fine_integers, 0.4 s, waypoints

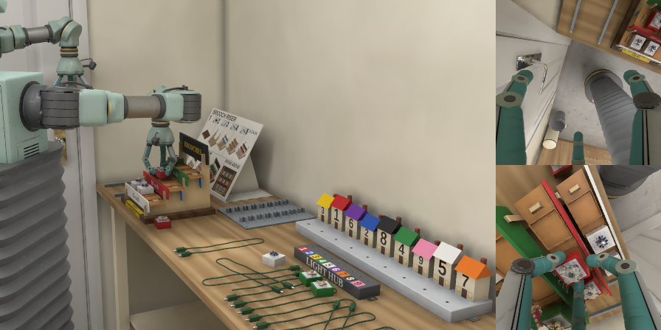R 561 -268 128, -2 2 -100, 33 94 1, 41, tips 0 -31 146, 19 11 144, -27 17 146. L 614 69 340, 0 0 -100, 0 -100 0, 142, tips 0 82 147, 71 -41 147, -71 -41 147. Base. Camera -1396 -1044 666, 94 23 -24, 24 -97 1
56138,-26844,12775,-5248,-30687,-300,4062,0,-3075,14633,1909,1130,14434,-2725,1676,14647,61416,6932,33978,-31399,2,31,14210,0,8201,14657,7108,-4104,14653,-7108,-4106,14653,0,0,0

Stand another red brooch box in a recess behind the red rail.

56111,-26865,11574,-5199,-30601,-285,2553,0,-2357,14452,1876,1122,14421,-2111,747,14342,61414,6935,33984,-31407,2,36,14210,0,8201,14657,7109,-4105,14653,-7108,-4106,14653,0,13,4
